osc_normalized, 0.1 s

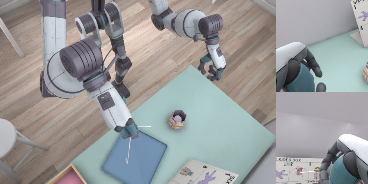R 719 -342 1295, 36 24 -90, 90 -35 26, 0, tips 24 50 134, 29 64 135, 9 56 79. L 639 185 998, 5 -26 -96, -99 -12 -2, 6, tips 24 -40 133, 26 -77 135, 8 -54 93. Base. Camera 880 -490 1932, -34 32 -88, 60 80 6

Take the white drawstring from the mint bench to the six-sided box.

[-0.006, 0.059, -0.128, 0.016, 0.027, 0.023, 1.00, 0.000, 0.000, 0.000, 0.000, 0.000, 0.000, 0.000, 0.000, 0.000, 0.063, -0.110, -0.080, -0.015, 0.009, -0.088, 0.91, 0.000, 0.000, 0.000, 0.000, 0.000, 0.000, 0.000, 0.000, 0.000, 0.000, 0.000, 0.000]
